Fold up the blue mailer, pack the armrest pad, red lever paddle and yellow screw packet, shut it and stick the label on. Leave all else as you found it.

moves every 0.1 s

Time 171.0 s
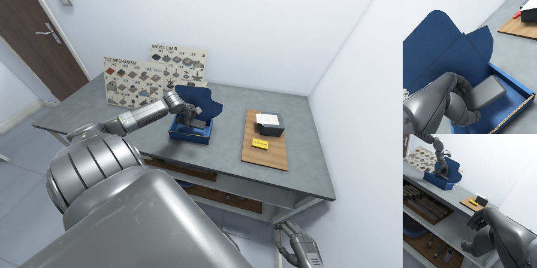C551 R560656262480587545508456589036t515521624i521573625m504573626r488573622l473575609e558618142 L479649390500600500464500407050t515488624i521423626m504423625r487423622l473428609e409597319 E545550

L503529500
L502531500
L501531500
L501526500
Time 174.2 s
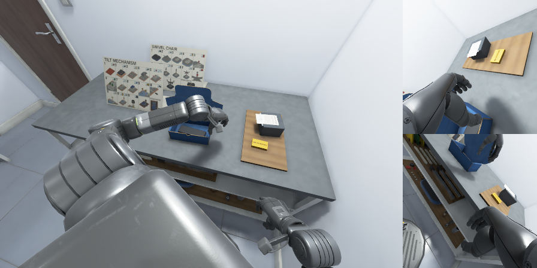C551 R551659278500600500485500599036t515521624i521573625m504573626r488573622l473575609e560633180 L513636366499599512421507439066t515494624i521413625m504412625r487412622l473412610e419599326 E545550

hold
hold
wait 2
R501500499
R501500498
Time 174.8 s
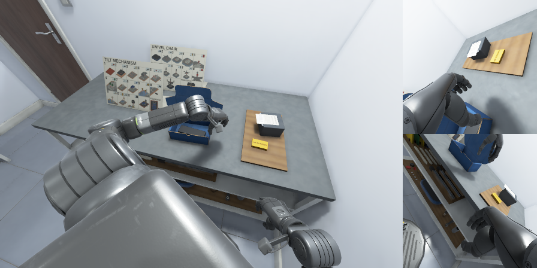C551 R551659277500600500485500599036t515521624i521573625m504573626r488573622l473575609e560633180 L513636366500599512421507439066t515494624i521413625m504412625r487412622l473412610e419599326 E545550

hold
hold
hold
B502500496
B508499485
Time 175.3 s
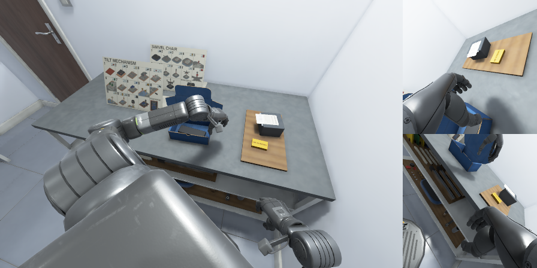C551 R551659277500600500485500599036t515521624i521573625m504573626r488573622l473575609e561633180 L513636366500599512421507439066t515494624i521413625m504412625r487412622l473412610e419599326 E545550

B516498470
B525497455
B531495444
B536494435
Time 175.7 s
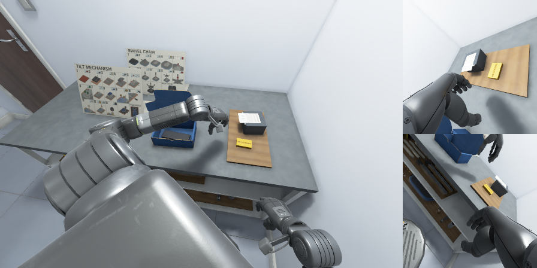C551 R552659278500600500485500599036t515521624i521573625m504573626r488573622l473575609e562633180 L514636367500599512421507439066t515494624i521413625m504412625r487412622l473412610e421600326 E545550

B537494432
B537494432
B535494435
B532495441
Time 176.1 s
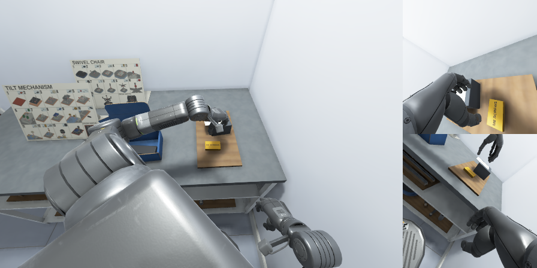C551 R551659277500600500485500599036t515521624i521573625m504573626r488573622l473575609e560633179 L513636366500599512421507439066t515494624i521413625m504412625r487412622l473412610e419599325 E545550

B525496453
B518497467
B509498483
hold
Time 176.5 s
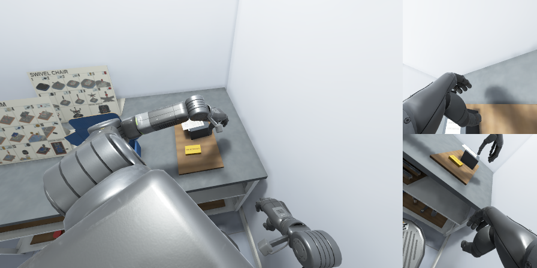C551 R550659277500600500485500599036t515521624i521573625m504573626r488573622l473575609e559633178 L513636366499599512421507439066t515494624i521413625m504412625r487412622l473412610e418599325 E545550

hold
hold
hold
hold
